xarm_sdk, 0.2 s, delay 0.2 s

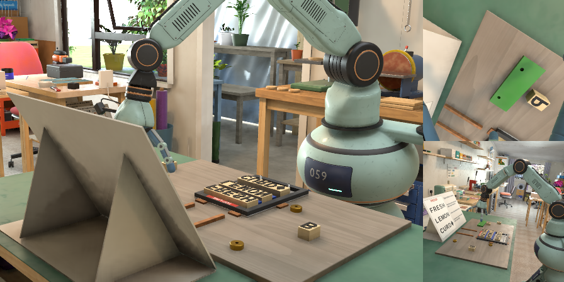R 567 -219 77, 21 -1 -98, -98 1 -21, 142, tips 0 -107 129, 91 53 132, -92 53 131. Base. Camera 1264 735 412, -69 -68 -23, -70 71 2
arm.set_servo_cartesian([566.6, -219.0, 76.9, -168.0, -0.4, -90.9])
arm.set_gripper_position(850)
arm.move_thumb(0.0, -106.6, 129.2)
arm.move_index(91.4, 52.6, 131.8)
arm.move_middle(-91.6, 53.0, 131.5)
base.move(0.0, 0.0, 0.0)

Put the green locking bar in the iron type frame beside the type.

arm.set_servo_cartesian([563.9, -218.4, 56.5, -168.0, -0.4, -91.6])
arm.move_thumb(0.0, -93.5, 139.4)
arm.move_index(79.8, 46.1, 139.8)
arm.move_middle(-80.1, 46.1, 140.1)
